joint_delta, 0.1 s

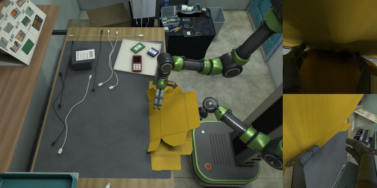R joints -5 11 95 11 -101 -72, 552 -54 880, 16 77 -62, 9 61 78, 68, tips 0 -36 145, 12 49 147, -12 49 147. L joints -48 -9 96 -62 -81 -22, 488 10 819, 81 -19 -55, 19 98 -7, 121, tips 0 71 145, 12 -68 147, -12 -66 147. Torso joints 636. Base. Camera 623 476 1890, 1 -51 -86, -100 -1 -1

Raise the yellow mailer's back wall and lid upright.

R501498489505500510487t500503500i500488500m500488500 L507501484510514500485t500495502i500503501m500500500 T499 B500500500
